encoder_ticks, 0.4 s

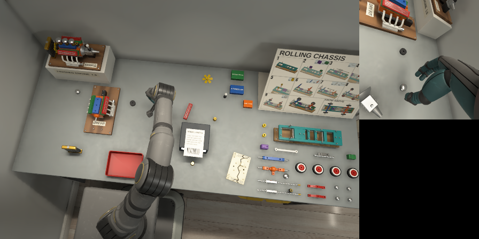R joints 45 39 45 90 -9 44 -52, 537 -45 110, -12 -17 -98, 69 69 -21, 40, tips 13 13 105, 18 66 106, 3 66 105. Torso joints 520. Base. Camera 136 -186 1153, 31 3 -95, 11 -99 0
2562,2490,2555,3078,1943,2545,1461,40,13,13,105,18,66,106,3,66,105,520,0,0,2048

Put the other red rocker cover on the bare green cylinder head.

2635,2725,2600,2747,1942,2837,1099,40,13,13,105,18,66,106,3,66,105,520,0,0,2048
